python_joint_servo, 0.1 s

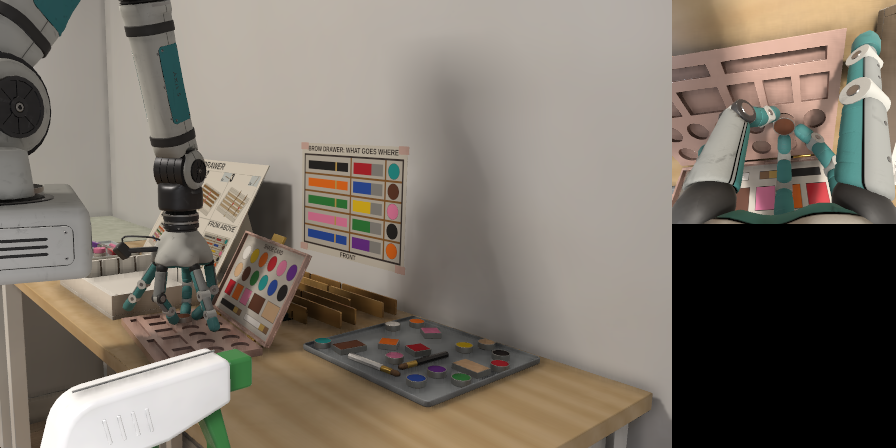R joints -41 30 133 0 17 8, 336 241 27, 0 0 -100, 84 54 0, 27, tips 0 -21 146, 102 -33 139, 13 18 146, -13 18 146, -102 -33 139. Torso joints 681. Base. Camera 111 -809 347, 44 89 -15, 90 -44 2
arm.servo_j([-0.716, 0.521, 2.325, 0.002, 0.293, 0.147])
arm.gripper.move(0.027)
arm.move_thumb(0.000, -0.021, 0.146)
arm.move_index(0.102, -0.033, 0.139)
arm.move_middle(0.013, 0.018, 0.146)
arm.move_ring(-0.013, 0.018, 0.146)
arm.move_little(-0.102, -0.033, 0.139)
torso.move(0.681)
base.move(0.000, 0.000, 0.000)

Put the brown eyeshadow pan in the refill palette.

arm.servo_j([-0.715, 0.519, 2.325, 0.002, 0.294, 0.146])
arm.gripper.move(0.032)
arm.move_thumb(0.000, -0.023, 0.146)
arm.move_index(0.102, -0.033, 0.138)
arm.move_middle(0.015, 0.020, 0.146)
arm.move_ring(-0.014, 0.020, 0.146)
arm.move_little(-0.102, -0.033, 0.138)
